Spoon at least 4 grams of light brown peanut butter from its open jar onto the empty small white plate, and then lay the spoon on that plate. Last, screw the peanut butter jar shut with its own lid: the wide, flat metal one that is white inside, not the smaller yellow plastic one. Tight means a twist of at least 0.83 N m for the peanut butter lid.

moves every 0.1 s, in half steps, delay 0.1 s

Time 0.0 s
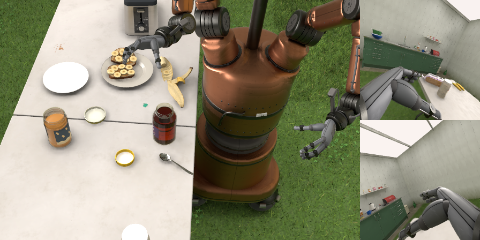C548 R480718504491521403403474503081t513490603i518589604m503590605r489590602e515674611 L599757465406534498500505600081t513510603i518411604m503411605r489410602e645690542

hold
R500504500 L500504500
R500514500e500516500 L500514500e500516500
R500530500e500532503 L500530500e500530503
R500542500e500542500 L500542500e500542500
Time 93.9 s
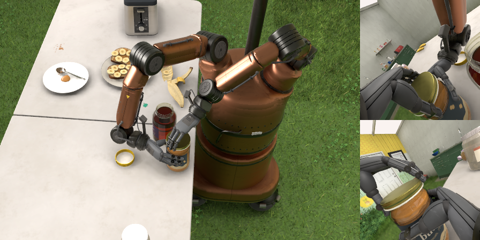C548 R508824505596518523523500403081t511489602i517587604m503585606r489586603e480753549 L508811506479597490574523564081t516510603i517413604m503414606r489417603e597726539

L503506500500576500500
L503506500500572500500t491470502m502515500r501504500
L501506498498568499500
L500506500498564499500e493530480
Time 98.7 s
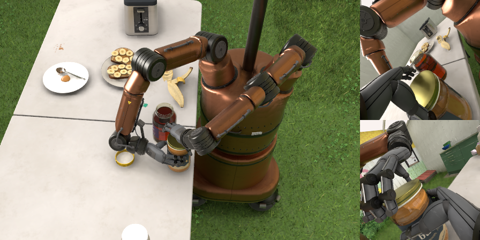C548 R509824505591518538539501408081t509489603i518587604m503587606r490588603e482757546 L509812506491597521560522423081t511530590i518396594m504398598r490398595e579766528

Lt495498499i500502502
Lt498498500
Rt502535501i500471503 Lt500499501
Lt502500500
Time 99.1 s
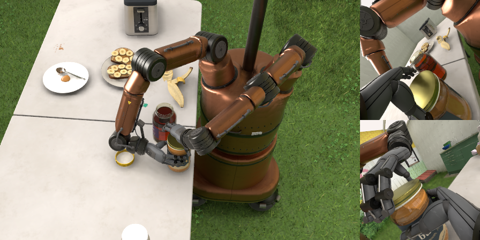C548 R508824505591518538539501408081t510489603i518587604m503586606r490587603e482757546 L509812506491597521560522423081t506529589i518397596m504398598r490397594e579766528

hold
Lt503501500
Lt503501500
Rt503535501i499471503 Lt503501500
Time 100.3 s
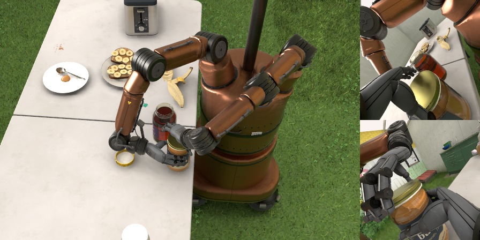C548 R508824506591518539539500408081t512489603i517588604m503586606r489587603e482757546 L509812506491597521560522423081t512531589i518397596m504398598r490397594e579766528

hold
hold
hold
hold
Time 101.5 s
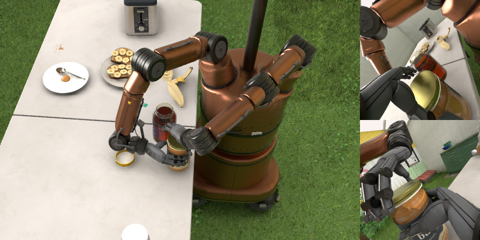C548 R508824506591518538539500408081t512489603i517588604m503586606r489587603e482757546 L509812506491597521560522423081t511531588i518397596m504398598r490397594e579766528

hold
hold
hold
hold
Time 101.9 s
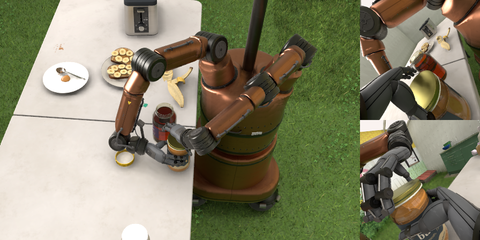C548 R508824506591518538539500408081t512489603i517588604m503586606r489587603e482757546 L509812506491597521560522423081t511531588i518397596m504398598r490397594e579766528

hold
Lt501500501
hold
hold
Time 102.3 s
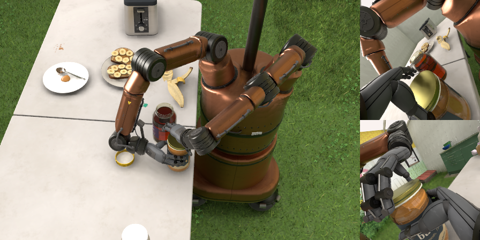C548 R508824506591518538539500408081t512489603i517588604m503586606r489587603e482757546 L509812506491597521560522423081t511531589i518397596m504398598r490397594e579766528

hold
hold
hold
Lt500500499
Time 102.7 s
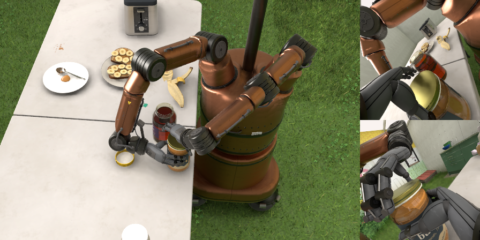C548 R508824506591518539539500408081t512489603i517588604m503586606r489587603e482757546 L509812506491597521560522423081t511531589i518397596m504398598r490397594e579766528

hold
hold
hold
hold
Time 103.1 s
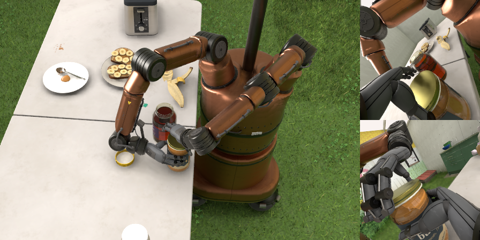C548 R508824506591518539539500408081t512489603i517588604m503586606r489587603e482757546 L509812506491597521560522423081t511531588i518397596m504398598r490397594e579766528

hold
hold
hold
hold
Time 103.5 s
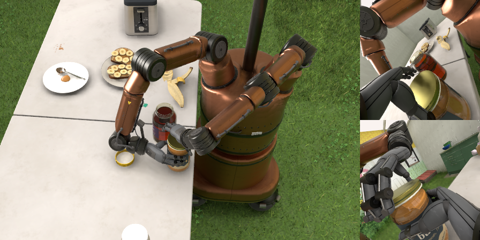C548 R508824506591518538539500408081t512489603i517588604m503586606r489587603e482757546 L509812506491597521560522423081t511531588i518397596m504398598r490397594e579766528

hold
hold
hold
hold
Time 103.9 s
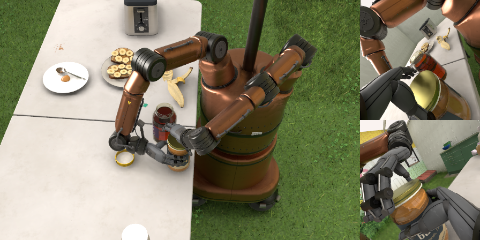C548 R508824506591518538539500408081t512489603i517588604m503586606r489587603e482757546 L509812506491597521560522423081t511531588i518397596m504398598r490397594e579766528

hold
hold
hold
hold
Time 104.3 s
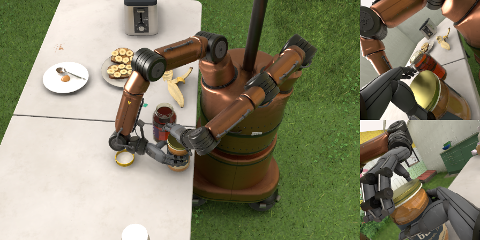C548 R508824506591518538539500408081t512489603i517588604m503586606r489587603e482757546 L509812506491597521560522423081t511531588i518397596m504398598r490397594e579766528

Lt500500501
hold
hold
hold
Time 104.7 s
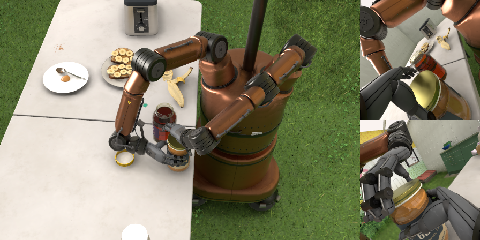C548 R508824506591518539539500408081t512489603i517588604m503586606r489587603e482757546 L509812506491597521560522423081t511531589i518397596m504398598r490397594e579766528

hold
Lt500499500
hold
hold
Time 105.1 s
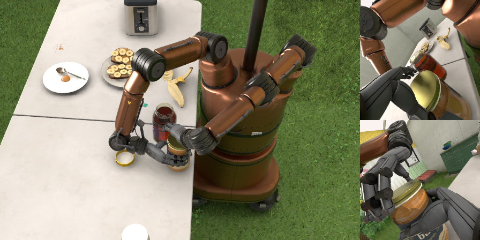C548 R508824506591518539539500408081t512489603i517588604m503586606r489587603e482757546 L509812506491597521560522423081t511531589i518397596m504398598r490397594e579766528

Lt501500500
L500496500t501503498i500492494m500492494r500492493
L504480495500490500500t501507493m500492493
L507462490500476500500t501506494
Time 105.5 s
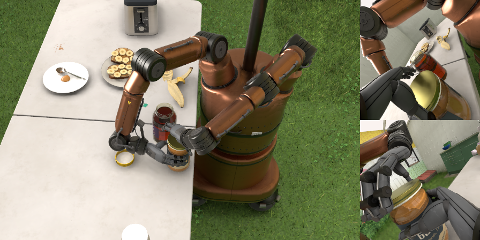C548 R508824505591518538539500408081t512489603i517588604m503586606r489587603e482757546 L509811506490597521562522425081t512532589i518392592m504392593r490392590e580764527

L511442488499468502500t501501498
R499496502 L512430491499466502500t500501500i500500499
R488482499500504500500 L519428494500466500500t500500501
R475466497498512499500 L532432501500464500500
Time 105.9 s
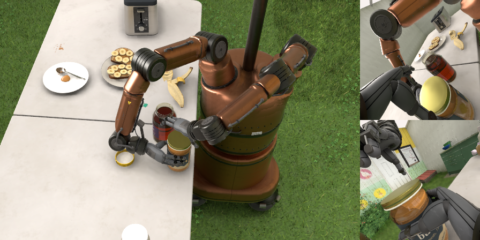C548 R508823505591518538538500408081t512489603i517588604m502586606r489587603e481756546 L511797503485597518578522442081t513532589i518390590m504390591r490389588e592746527

R461458496498518499500 L558448508500466500500
R450462498498522499500 L581464518500470500500
R437470498497526500500 L595476523500472500500e602416537
R424478499500532500500 L601478525500472500500e600424549
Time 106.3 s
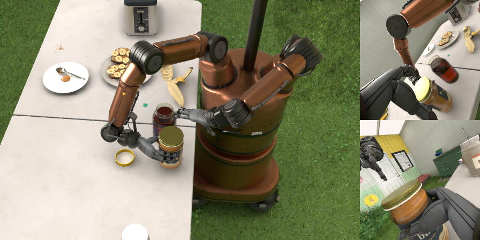C548 R497816504596518522523499403081t512489603i517588604m502586606r489587603e479752552 L527788506482597513590522462081t513531589i518390590m504390591r490389587e612726533

R417482501500536500500 L604478527500472500500e596434555
R416484503500536500500 L600480526502474501500e588446560
R416484506500536500500 L566486519502484501500
R418486510500538500500 L524496508501494498500
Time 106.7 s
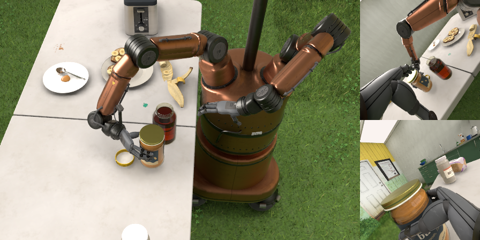C548 R479813503598518496496499400081t512489603i517588604m502586606r489587603e474751559 L546785511478597510595523479081t513531589i518390590m504390591r490389587e630715544

R418490514500538500500
R418492517500538500500 L499500502
R421490519499538502500
R425490522499538502500
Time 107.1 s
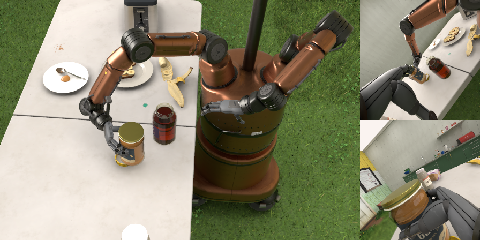C548 R459812506592518465465499406081t512489603i517588604m502586606r489587603e471750566 L546785511479597510595522480081t513531589i518390590m504390591r490389587e630715544

R425492522498538499500
R425494522498538499500
R425494524500538500500t500536501i500470503r501490502
R425496527500538500500
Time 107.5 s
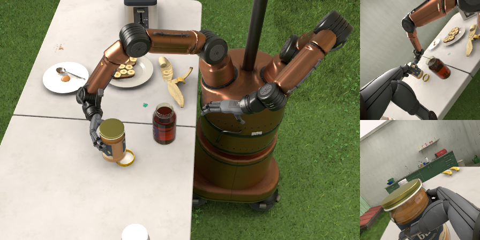C548 R442812510579517441440499420081t512489603i517588604m502586606r489587603e468750571 L546785511479597510595522480081t513531589i518390590m504390591r490389587e630715544

R427496531500538500500
R429500532500538500500
R430502535500538500500
R432504539500538500500
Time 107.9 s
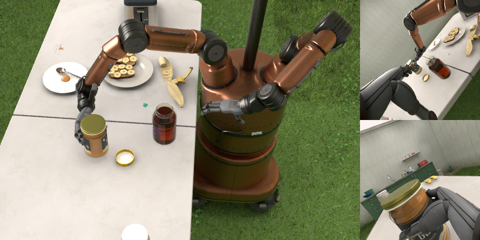C548 R426813516559517421420499440081t511489603i516588604m502586606r489587603e466750576 L546785511479597510595522480081t513531589i518390590m504390591r490389587e630715544

R432504542499538502500
R432504542499538502500
R432506539500536500500
R433506540500536500500
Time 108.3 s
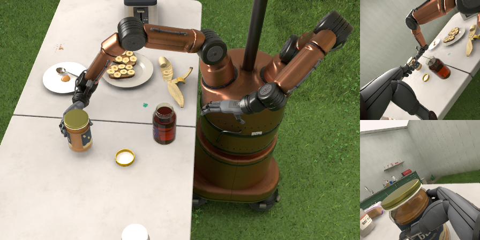C548 R412815523538518409408498461081t511489603i516588604m502586606r489587603e465751580 L546785511479597510595522480081t513531589i518390590m504390591r490389587e630715544

R434504539500536500500
R437504538500536500500
R447506531499530502500
R459510525499524502500
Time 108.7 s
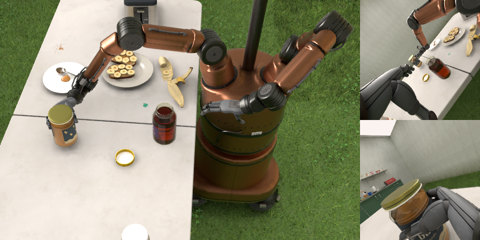C548 R397817531514517403401498486081t511489603i516588604m502586606r489587603e463753583 L546785511479597510595522480081t513531589i518390590m504390591r490389587e630715544

R473514517500516500500
R482514511500510500500
R492508507500506500500
hold
